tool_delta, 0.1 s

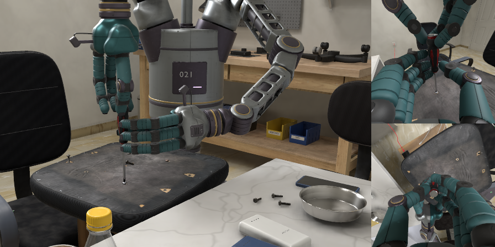R -184 255 1221, 1 100 0, -43 1 90, 22, tips 0 -23 231, 37 5 233, 0 27 235, -37 15 235. L -158 345 1229, -95 6 -32, -31 6 95, 23, tips 0 32 231, 37 -27 235, 0 -19 235, -37 -11 235. Camera 461, 0 25 97, 100 -1 0

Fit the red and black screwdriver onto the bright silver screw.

R500500502500500500485t500510496i500499500m500494498r500492497 L497504503500505496518t500506501i500496500m500487500r500486499
